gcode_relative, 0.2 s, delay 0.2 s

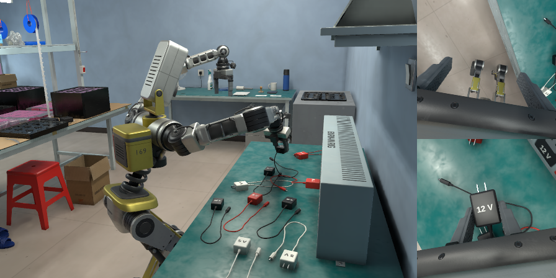R 552 -251 108, 47 15 -87, 30 -95 0, 39. L 497 123 331, 0 0 -100, 0 -100 0, 110. Base. Camera -607 -1383 605, 53 80 -27, 83 -56 -3

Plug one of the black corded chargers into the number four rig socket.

T1 G91 G1 X-7.3 Y-31.3 Z-1.6 A-0.1 B-0.1 C-18.0 S29.1
